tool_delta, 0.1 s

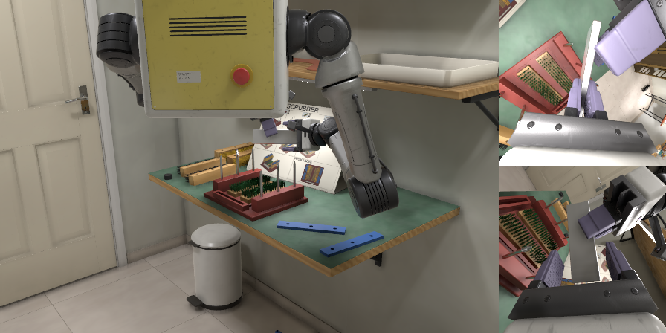R 114 404 1523, -71 21 67, 4 -94 34, 70. L 58 396 1555, 31 88 -36, -12 -34 -93, 10. Base. Camera 638, -1 31 95, 100 3 0

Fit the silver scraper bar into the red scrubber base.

R500500500500500500502 L501500499500500500490 B500500500
